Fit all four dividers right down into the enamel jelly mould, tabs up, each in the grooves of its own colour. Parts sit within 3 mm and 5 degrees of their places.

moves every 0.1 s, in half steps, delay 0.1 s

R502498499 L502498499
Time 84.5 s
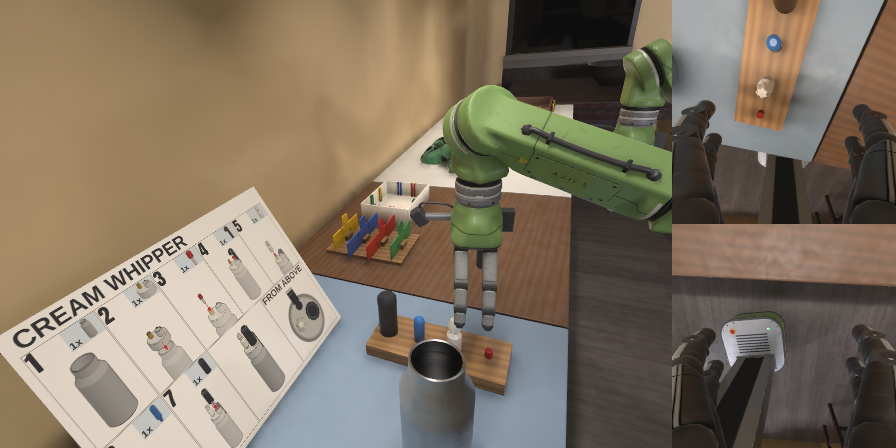C527 R638596442495600498540504591126t518426647i518574647m482574647r482426647e697561397 L543596375499600501525499597126t518574647i518426647m482426647r482574647e609550336

R500496507502510499500t500506500i500494500m500494500r500506500 L503494498
R497492520502524496500t500512500i500489500m500489500r500511500 L506488495501500502500
R494486535501544492500t500511500i500489500m500489500r500511500e472474523 L508482491501500504500e503504498
R490480550503564490500t500509499i500490499m500490499r500510499 L510476490502500506500
R487476562504576489500t500506500i500489500m500489500r500511500 L513468488502500506500
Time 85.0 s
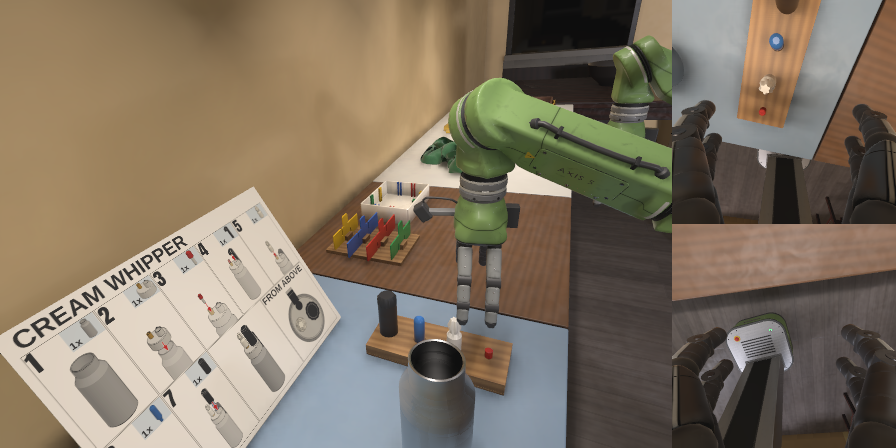C527 R637594448499600500561501579108t518438647i518562647m482562647r482438647e694558399 L544593374497600502525499597126t518574647i518426647m482426647r482574647e610551335

R488474567507580490500t500505500i500489500m500489500r500511500 L515464484500500507500
R488474567509582488500t500505500i500488500m500488500r500512500 L515456484502500509500
R488474567512582489500t500507500i500489500m500489500r500511500 L518452484502500509500
R486472568516580491500t500508500i500489500m500489500r500511500 L520450480502498509500
R486472568518580491500t500508500i500488500m500488500r500512500 L520450480500500510500
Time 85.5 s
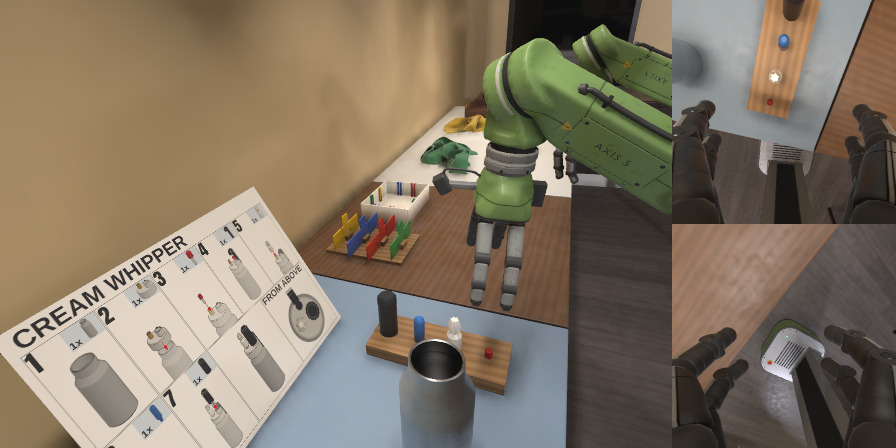C527 R634588466511599503598489516081t518448647i518545647m482545647r482455647e681550412 L547583370489599504525499597126t518574647i518426647m482426647r482574647e614553333

R488474567518580491500t500509500i500488500m500488500r500512500 L519450478500500510500
R488474567521580492500t500509500i500488500m500488500r500512500 L518450481502500509500
R488474567525580494500t500509500i500488500m500488500r500512500 L517452482502500509500
R486474568526580495500t500511500i500488500m500488500r500512500 L517456482502500509500
R486474565526578495500t500512500i500487500m500487500r500513500 L514464485500500507500
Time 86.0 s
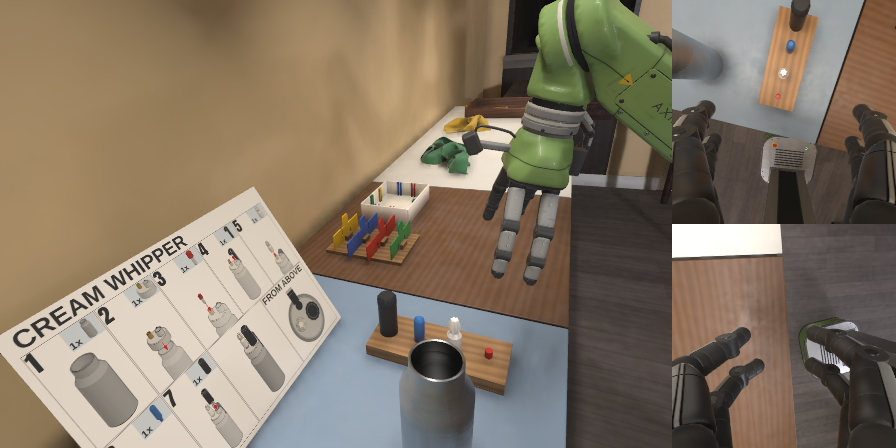C527 R630581485523597508580486442049t518462647i518527647m482527647r482473647e669542425 L552570366479598506525500597126t518574647i518426647m482426647r482574647e620551330

R487476562526574495500t500512500i500494500m500494500r500506500 L512470486501498504500
R490480550525560496500t500512500i500494500m500494500r500506500 L509476488500498503500
R492484536520544500500t500509500i500498500m500498500r500502500 L506482491500500503500
R497490520513526500500t500507498i500487496m500487496r500514496 L505488494
R500494507t500502500i500499500m500499500r500501500e498460501 Le514474489
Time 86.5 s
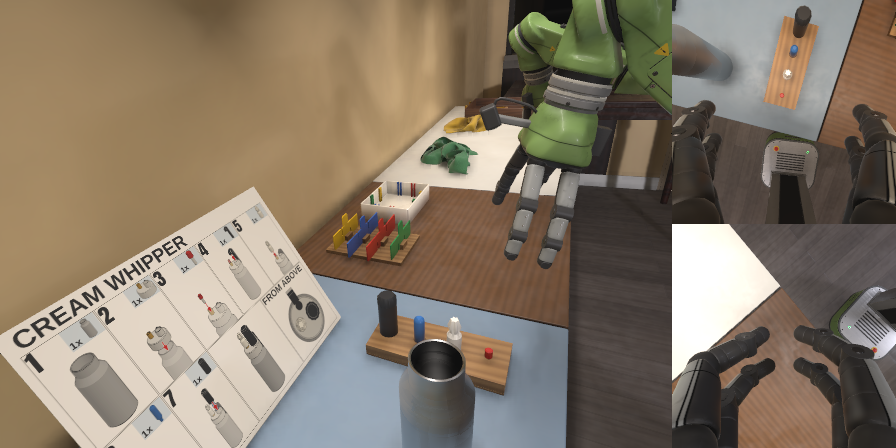C527 R627576499532594511537499407021t518480647i518517647m482517647r482483647e659537437 L554563363475597506524500597126t518574647i518426647m482426647r482574647e624548328

Rt500504499i500496499m500496499r500504499e505450494 Le513476490
Rt500511497i500488495m500488495r500511495
Rt500502501i500503501m500503501r500497501 Le511480492
Le513478490
R500498497 Le514478492
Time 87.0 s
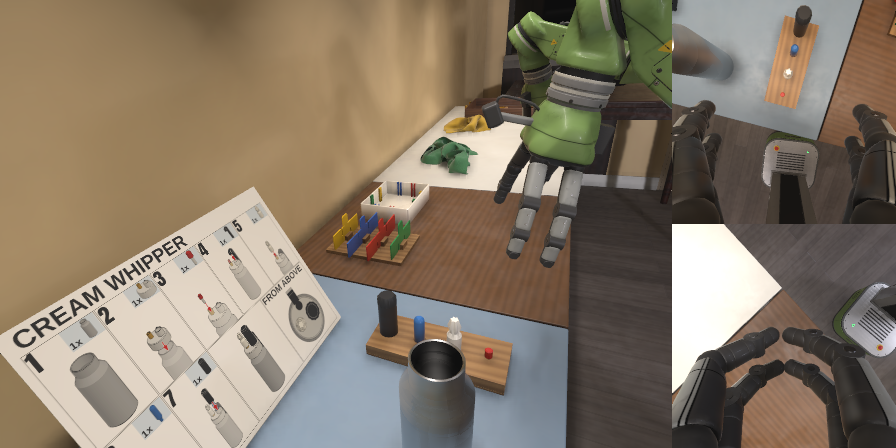C527 R627576500532594512535500406006t518487646i518509645m482510645r482490645e659530437 L554563363475597506524500597126t518574647i518426647m482426647r482574647e624547327

Rt500498500r500496501 Le513480490
R504496495 L504498495
Le514480489
R502496496 Le513480490
hold
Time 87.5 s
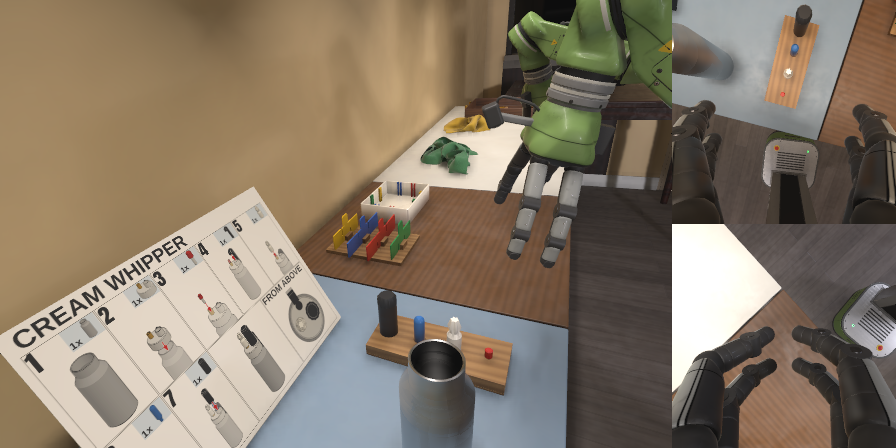C527 R627576499532594512535500406016t518484646i518515647m482515647r482484647e660530436 L554563363475597506524500597126t518574647i518426647m482426647r482574647e624547327

hold
B500499501
B503496507
B507490518
B512483531
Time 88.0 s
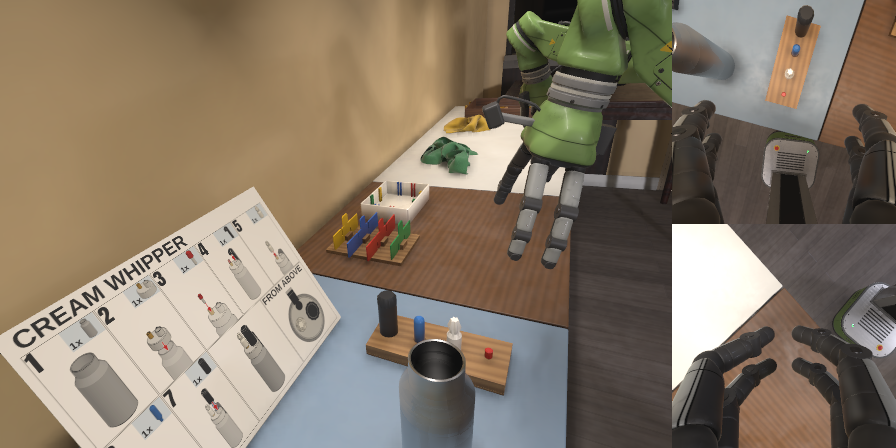C527 R625575499532594513537500407016t518484646i518516647m482515647r482484647e659530437 L554563362475597506523500597126t518574647i518426647m482426647r482574647e624547327

B516477542
B520472552
B524467561
B527463568
B529460573
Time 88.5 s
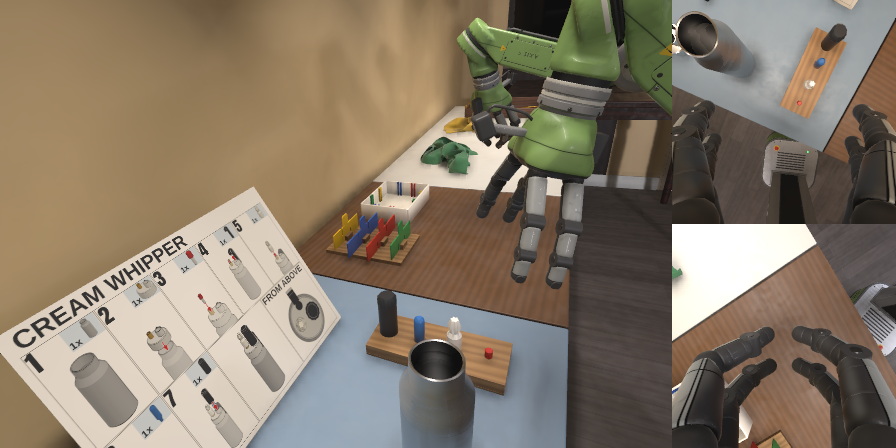C527 R592576500529594518553500415016t518484646i518516647m482515647r482484647e639530444 L547563352474597501504500600126t518574647i518426647m482426647r482574647e623547330

R503498497 B531459577
B532458579
B531459577
B529460574
B528463570
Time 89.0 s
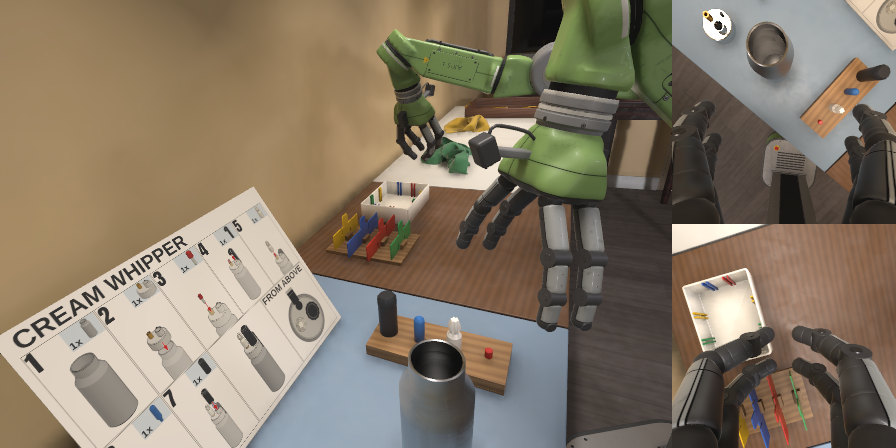C527 R542576490523594526575500434016t518484646i518516647m482515647r482484647e604530449 L541563335475597494476500597126t518574647i518426647m482426647r482574647e620547335

L505498495500500502500 B525466563
B521471555
B517476545
B513481534
B508488521
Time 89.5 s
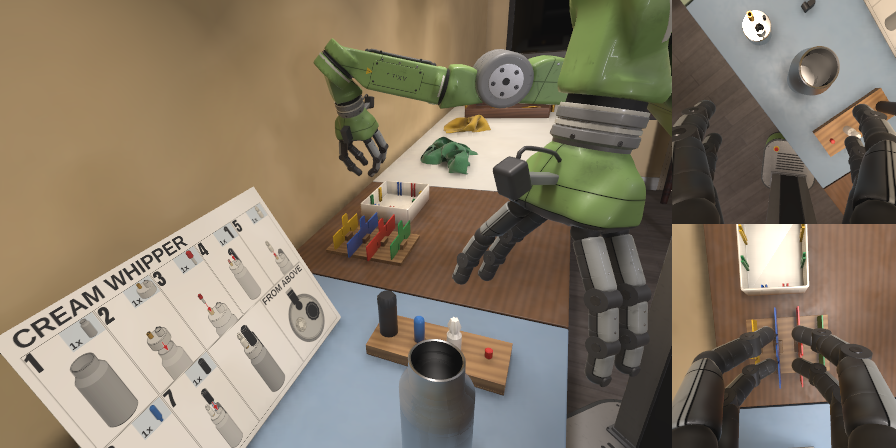C527 R509576473517594530587500451016t518484646i518516647m482515647r482484647e576530445 L540563321477597489457500590126t518574647i518426647m482426647r482574647e617548338

B503495510
hold
hold
hold
hold
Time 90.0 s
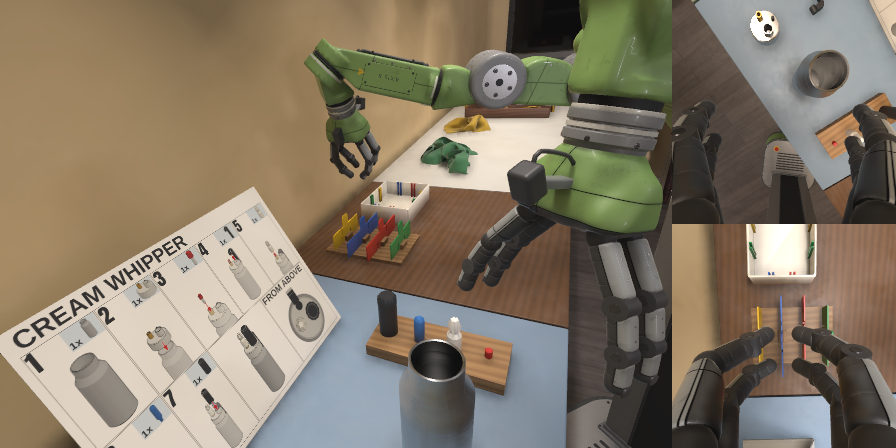C527 R506575470516594530588500453016t518484646i518516647m482516647r482484647e571530444 L541563319477597488454500589126t518574647i518426647m482426647r482574647e617547338

L498500502
hold
hold
hold
hold
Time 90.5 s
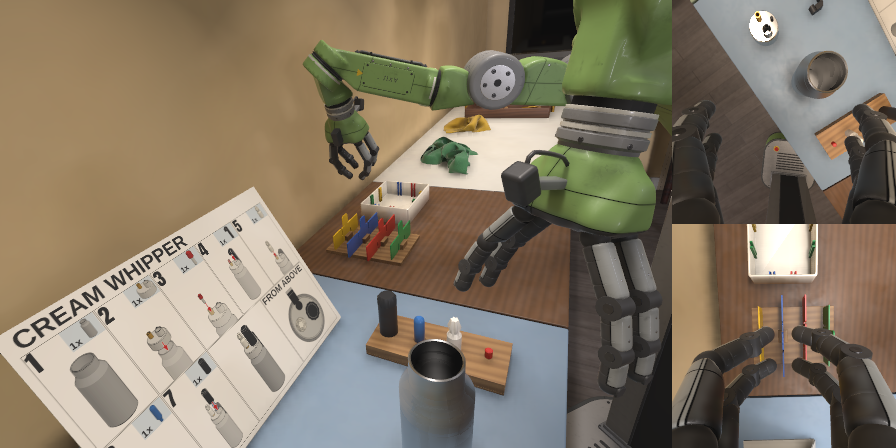C527 R505576470516594530588500453016t518484646i518516647m482515647r482484647e571530444 L540563319477597488454500589126t518574647i518426647m482426647r482574647e616547338

R500508496
R492522495
R486536495500498500500
R485542493
R486536493
